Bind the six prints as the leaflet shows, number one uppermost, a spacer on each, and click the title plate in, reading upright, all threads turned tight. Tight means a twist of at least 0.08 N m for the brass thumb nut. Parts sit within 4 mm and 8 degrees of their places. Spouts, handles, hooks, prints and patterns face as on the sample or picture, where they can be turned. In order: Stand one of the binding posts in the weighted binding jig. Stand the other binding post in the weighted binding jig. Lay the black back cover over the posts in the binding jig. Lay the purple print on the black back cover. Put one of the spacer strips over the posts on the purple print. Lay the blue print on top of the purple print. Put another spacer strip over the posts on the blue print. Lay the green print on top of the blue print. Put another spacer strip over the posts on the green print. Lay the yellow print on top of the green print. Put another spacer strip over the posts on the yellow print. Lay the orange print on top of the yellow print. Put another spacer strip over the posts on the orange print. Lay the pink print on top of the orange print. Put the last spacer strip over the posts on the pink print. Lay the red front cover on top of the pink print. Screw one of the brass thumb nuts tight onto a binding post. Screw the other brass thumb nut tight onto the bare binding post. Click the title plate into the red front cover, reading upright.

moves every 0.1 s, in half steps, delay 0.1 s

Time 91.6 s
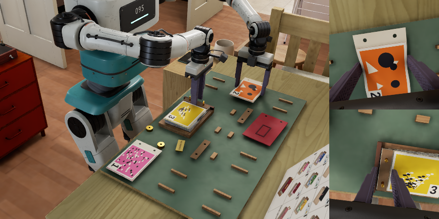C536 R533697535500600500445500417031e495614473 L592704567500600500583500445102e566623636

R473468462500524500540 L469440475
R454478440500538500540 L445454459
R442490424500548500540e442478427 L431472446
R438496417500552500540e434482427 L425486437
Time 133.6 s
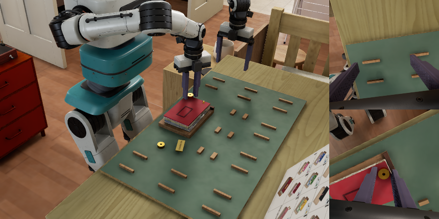C536 R528696540500600500581500558032e495595480 L574689589500600500583500445117e553616661

R500502500500386500500
R500500500500386500500
R500500500500384500500
R500500500500384500500
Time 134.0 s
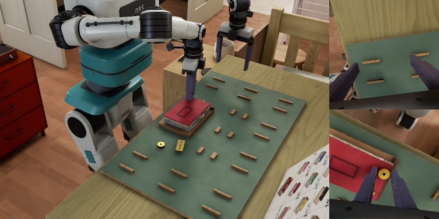C536 R528696540500600500507500600032e495600478 L574689589500600500583500445117e553616661

R500500500500384500500
R500500500500384500500e500508494
R500500500500384500500
R500500500500384500500
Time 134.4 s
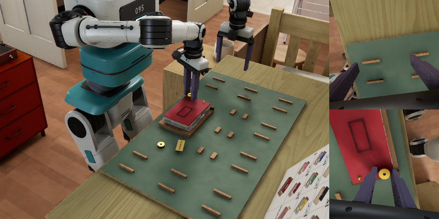C536 R528696539500600500427500569032e495602477 L574688589500600500583500445117e553616661

R500500500500386500500
R500500500500386500500
R500500500500384500500
R500500500500384500500
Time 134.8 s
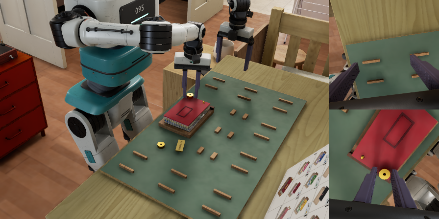C536 R528696540500600500401500488032e495605475 L574689589500600500583500445117e553616661

R500502500500384500500
R500502500500384500500
R500500500500384500500e500502500
R500500500499384501500
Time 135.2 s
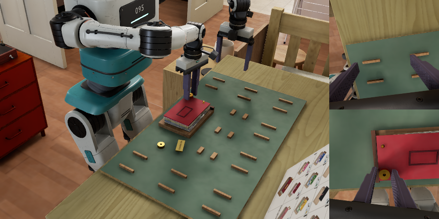C536 R528696539500600500437501422032e495608475 L574689589500600500583500445117e553616661

R500500500499384501500
R500500500500384500500
R500500500500386500500
R500500500500386500500
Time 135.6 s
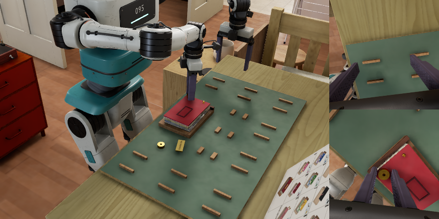C536 R528696539500600500531500405032e495609474 L574689589500600500583500445117e553616661

R500500500500392500481
R500500500500426500500
R500500500500474500500
R500500500500538500500e500488503
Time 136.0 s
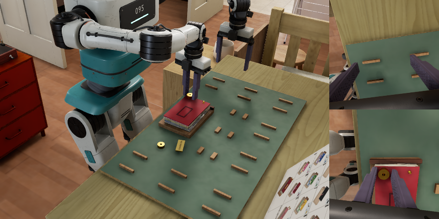C536 R528696539500600500575500434032e495610474 L574689589500600500583500445117e553616661

R500500500500590500500
R500500500500612500500
R500500500500616500500
R501500501500616500500
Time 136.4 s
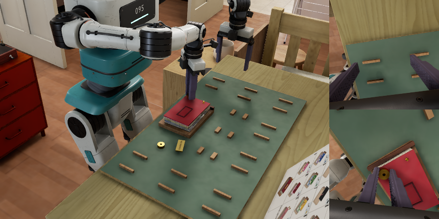C536 R527696539500600500519500402023e495609475 L574689589500600500583500445117e553616661

R501500501500616500500
R501500501501616499500
R501500501500616497500
R501500501500616497500
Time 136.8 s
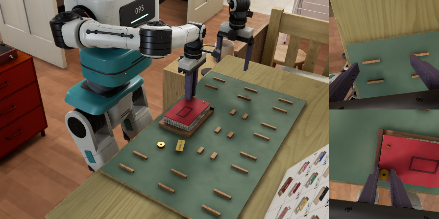C536 R527696539500600500428499430023e495607475 L574689589500600500583500445117e553616661

R501500501501616499500e499486501
R503500500501614499500
R503500500501614499500
R503500500500616497500
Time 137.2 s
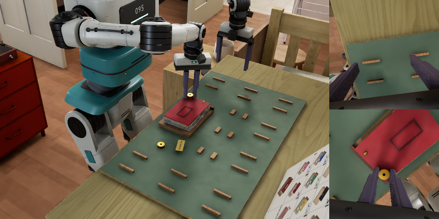C536 R527696539499600500400499499023e495605476 L574689589500600500583500445117e553616661

R503500500499616499500
R503500500500616500500
R503500500500616497500e499482504
R503500500500616497500
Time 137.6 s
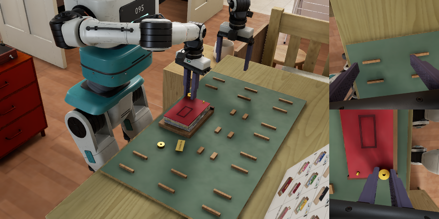C536 R527696540499600500445500583023e495602477 L574689589500600500583500445117e553616661

R503500500499616499500
R501500499499616499500
R501500499499616499500e499480510
R501500499500616500500
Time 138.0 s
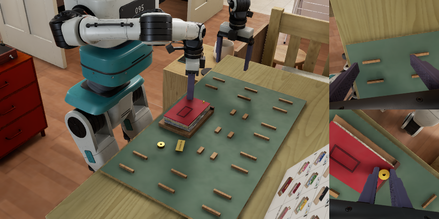C536 R527696540500600500529500596023e495599478 L574689589500600500583500445117e553616661

R501500499500616500500
R501500499499616499500
R501500499499616499500
R501500499500616500500
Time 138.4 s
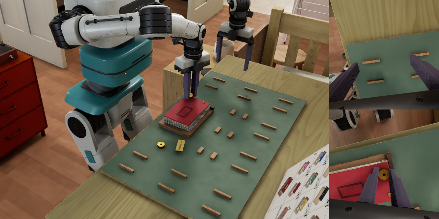C536 R527696540500600500593500538023e495595480 L574689589500600500583500445117e553616661

R501500499500608500510e500474518
R500500500499572499509
R500500500499534499500
hold
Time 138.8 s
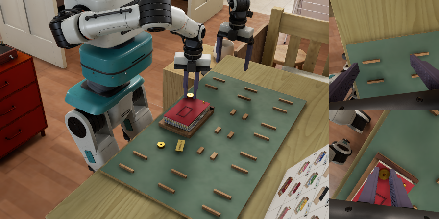C536 R528696539500600500598500483033e495591483 L574689589500600500583500445117e553616661

hold
hold
hold
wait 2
R500500500500452500500
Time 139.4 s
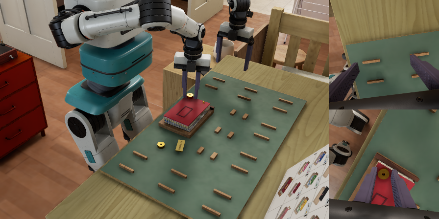C536 R528696539500600500598500482032e495591483 L574689589500600500583500445117e553616661

R500500500500402500500
R500500500500386500500
R500502500499386501500
R501500501500384500500
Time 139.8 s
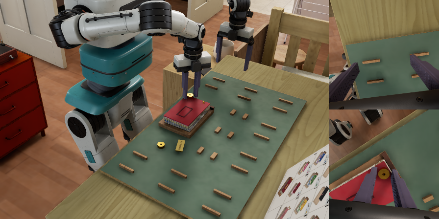C536 R528696539500600500587500549032e495596480 L574689589500600500583500445117e553616661

R500500500500384500500
R500500500500384500500
R500500500500384500500
R500500500500384500500
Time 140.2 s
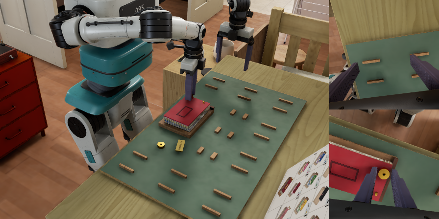C536 R528696540500600500528500596032e496599478 L574689589500600500583500445117e553616661

R500500500500384500500
R500500500500386500500
R500500500500386500500
R500500500500384500500e500508497
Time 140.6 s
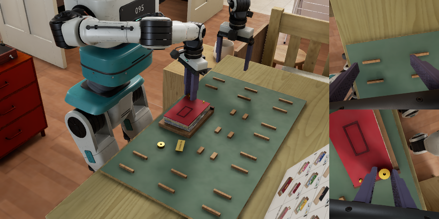C536 R528696540500600500436500577032e496604476 L574689589500600500583500445117e553616661

R500500500500384500500
R500500500500384500500
R500500500501384501500
R500500500500384500500
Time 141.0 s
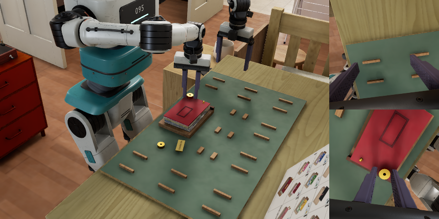C536 R527696540500600500400500499032e495606475 L574689589500600500583500445117e553616661

R500502500500384500500
R500500500500384500500e501506501
R500500500500386500500
R500500500500386500500
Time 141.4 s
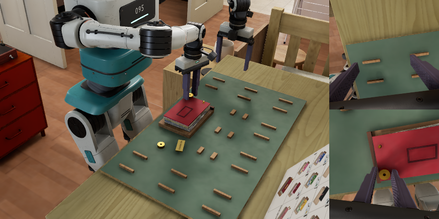C536 R528696539500600500437500422032e495608475 L574689589500600500583500445117e553616661

R500500500500384500500
R501500499500384500500
R500500500500384500500
R500500500499384499500e500500500
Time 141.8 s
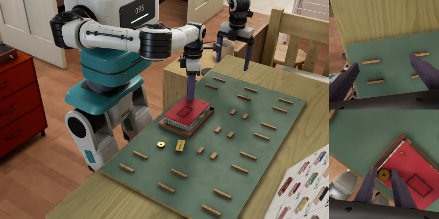C536 R528696539500600500520500402032e495610474 L574689589500600500583500445117e553616661

R500500500499392499481
R500500500500428500500
hold
R500500500500538500500
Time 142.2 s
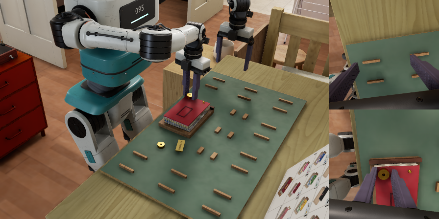C536 R528696539500600500575500434032e495610474 L574689589500600500583500445117e553616661

R500500500500590500500
R500500500500612500500
R500500500500616500500e500488503
R500500500500616500500
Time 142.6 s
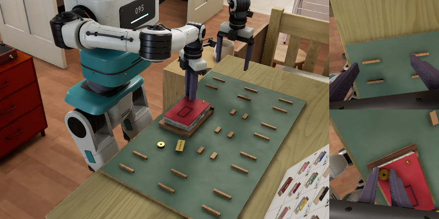C536 R528696539500600500519500402023e495609475 L574689589500600500583500445117e553616661

R501500501500616500500
R501500501500616500500
R501500501501616499500
R501500501501616499500
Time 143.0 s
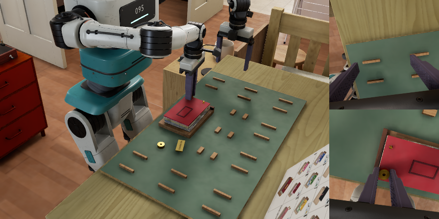C536 R527696539499600499436499423023e496608475 L574689589500600500583500445117e553616661

R501500501501616499500e499486501
R503500503500616497500
R503500503500614497500
R503500500501616499500
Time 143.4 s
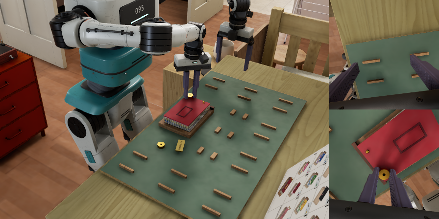C536 R527696539499600499400499500023e496605476 L574689589500600500583500445117e553616661

R503500500501616499500
R503500500500616497500
R503500500499616499500
R503500500499616499500e500480508
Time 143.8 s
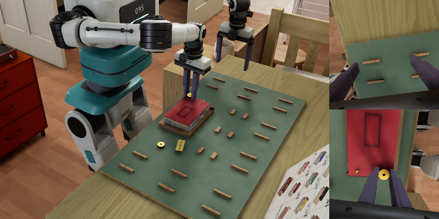C536 R527696540499600500428499570023e495604476 L574689589500600500583500445117e553616661

R503500500499616499500
R503500500499616499500
R501500499499616499500
R501500499499614499500
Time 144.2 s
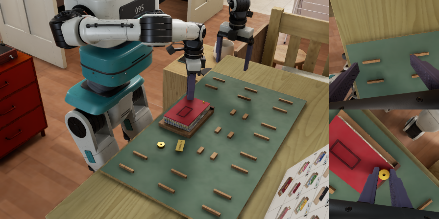C536 R527696540499600500508500600023e496601478 L574689589500600500583500445117e553616661

R501500499499614499500
R501500499499616499500
R501500499499616499500e498474514
R501500499500616500500
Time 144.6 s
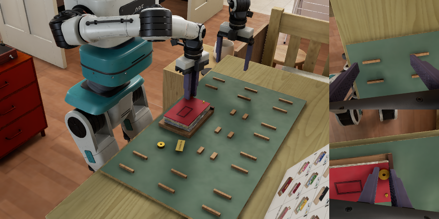C536 R528696540500600500588500548023e495596480 L574689589500600500583500445117e553616661

R501500499500610500510
R501500499499572501509
R500500500499532501500
R500500500499512499500
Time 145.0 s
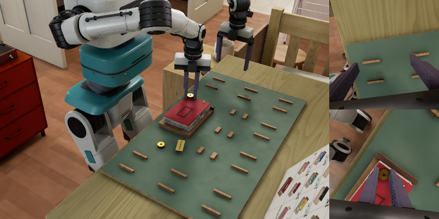C536 R528696540500600500599500485032e495593482 L574689589500600500583500445117e553616661

hold
hold
hold
hold
hold
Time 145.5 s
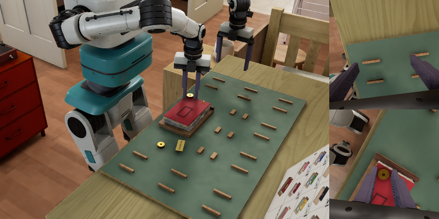C536 R528696540500600500598500482032e495592482 L574689589500600500583500445117e553616661

R500500500500450500500
R500500500500402500500
R499500499500386500500
R500500500500384500500
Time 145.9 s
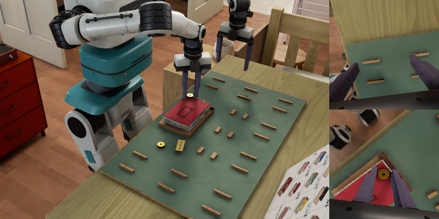C536 R528696540500600500592500539032e495596480 L574689589500600500583500445117e553616661

R500500500500384500500
R500500500500384500500
R499500499500384500500
R500500500500386500500
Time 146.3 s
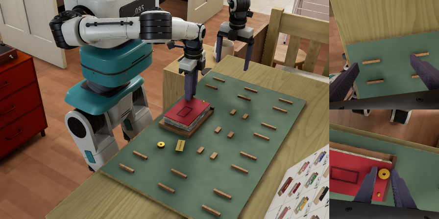C536 R527696539500600500528500596032e495600478 L574689589500600500583500445117e553616661

R500500500500386500500e501510499
R500502500500384500500
R500500500500384500500
R500500500500384500500
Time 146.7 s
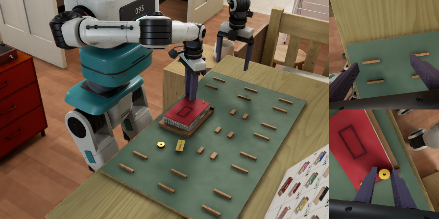C536 R527696539500600500444500583032e495603477 L574689589500600500583500445117e553616661

R500500500500384500500
R500500500500384500500
R501500501500384500500
R500500500500386500500e500506497
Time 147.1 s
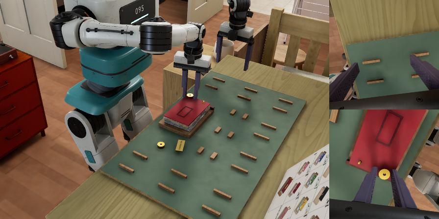C536 R528696540500600500400500509032e495606476 L574689589500600500583500445117e553616661

R500500500500386500500
R500500500500384500500
R500500500500384500500
R500500500500384500500
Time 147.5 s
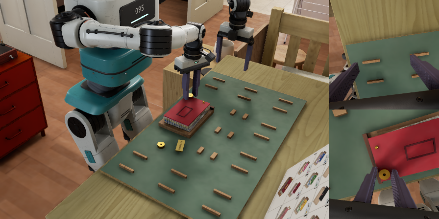C536 R528696540500600500429500430032e495608475 L574689589500600500583500445117e553616661

R500500500500384500500
R500500500500384500500e500500500
R500500500500384500500
R500500500500384500500
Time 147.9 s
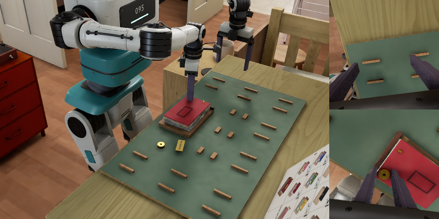C536 R528696540500600500509500400032e495609474 L574689589500600500583500445117e553616661

R501502499500384500500
R501500499499392499481
R500500500499428499500
R499500501500476500500
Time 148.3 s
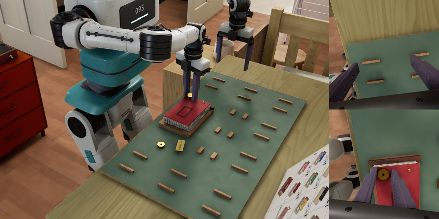C536 R528696539500600500572500430032e495610474 L574689589500600500583500445117e553616661

R500500500500538500500
R500500500500590500500
R500500500500614500500e500490503
R500500500500618500500
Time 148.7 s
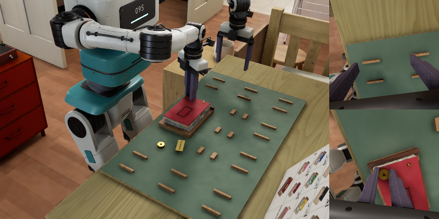C536 R528696539500600500540500408023e495610474 L574689589500600500583500445117e553616661

R501500501500616500500
R501500501501616499500
R501500501501616499500
R501500501501618499500
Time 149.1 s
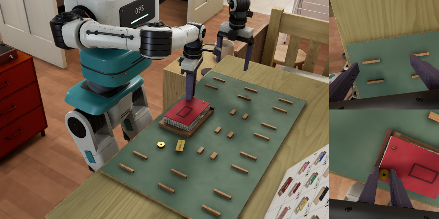C536 R527696539500600499445499417023e495608475 L574689589500600500583500445117e553616661

R501500501501618499500e500488503
R501500501501616499500
R503500503501616499500
R503500503501618499500
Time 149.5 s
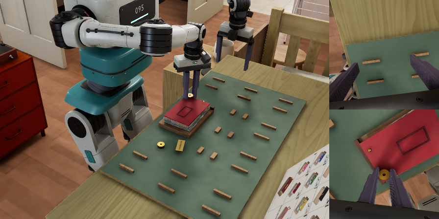C536 R527696539499600500400499491023e496606476 L574689589500600500583500445117e553616661

R504500501500618497500
R503500500500616497500e499484504
R503502500500616497500
R503504500500616497500
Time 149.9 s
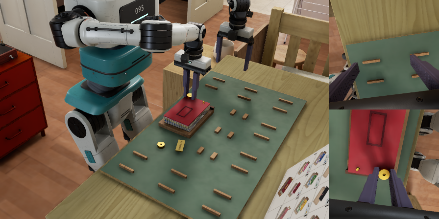C536 R527696540500600500430500572023e496604477 L574689589500600500583500445117e553616661

R501506499500616500500
R501506499500618500500
R501506499499618499500
R501506499499616499500e502482513
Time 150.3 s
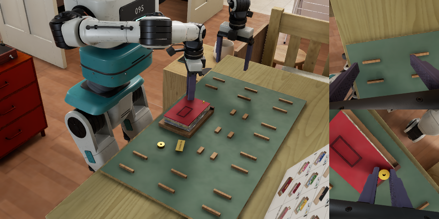C536 R527696540500600500501500600023e495602477 L574688589500600500583500445117e553616661

R501506499500616500500
R500506497500618500500
R500506497500618500500
R500506497500616500500
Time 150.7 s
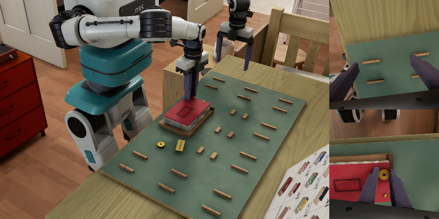C536 R528696540500600500578500562023e495599479 L574689589500600500583500445117e553616661

R500506500499616501500
R500506500499608501500e501480517
R500506500500568500500
R499506499500524500500
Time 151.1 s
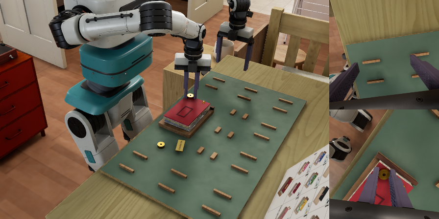C536 R528697540500600500599500484023e495594482 L574689589500600500583500445117e553616661

hold
hold
R500506500500500500510
R500506500500500500509
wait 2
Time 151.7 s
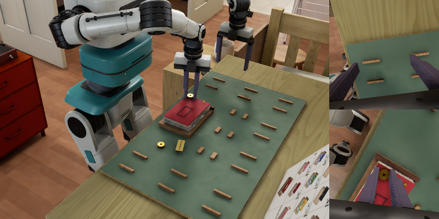C536 R528697540500600499598500481027e495594482 L574689589500600500583500445117e553616661

hold
R499502499
R499498499500472500500
R500494500500426500500
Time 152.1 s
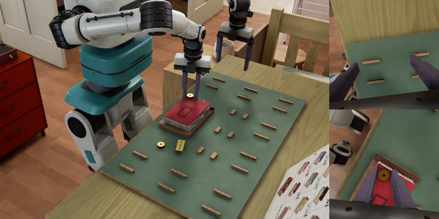C536 R528697540500600500599500490032e495594482 L574689589500600500583500445117e553616661

R500494500500394500500
R500498500501386501500
R500500500500384500500
R500500500500384500500
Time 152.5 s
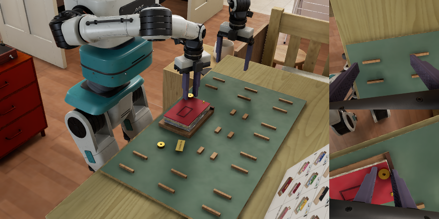C536 R528696540500600500574500567032e495599479 L574689589500600500583500445117e553616661

R500500500500384500500
R500500500500386500500
R500500500500386500500
R500502500500384500500e500510494
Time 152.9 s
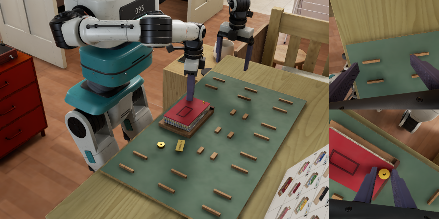C536 R528696539500600500496500600032e496602477 L574689589500600500583500445117e553616661

R500500500500384500500
R500500500500384500500
R500500500500384500500
R500500500500384500500
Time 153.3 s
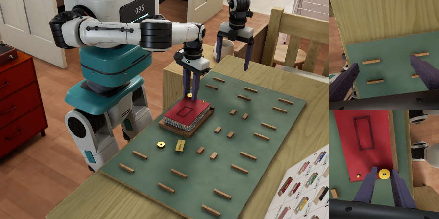C536 R528696539500600500420500560032e496605476 L574689589500600500583500445117e553616661

R500500500500384500500
R500500500500384500500
R500500500500386500500
R500500500500386500500e500502500
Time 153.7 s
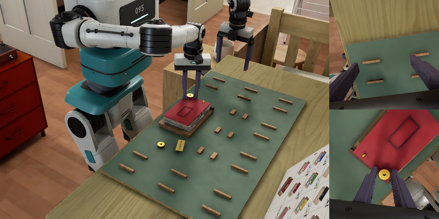C536 R528696539500600500403500477032e495607475 L574689589500600500583500445117e553616661

R500500500499384501500
R500500500499384501500
R500500500500384500500
R500500500500384500500
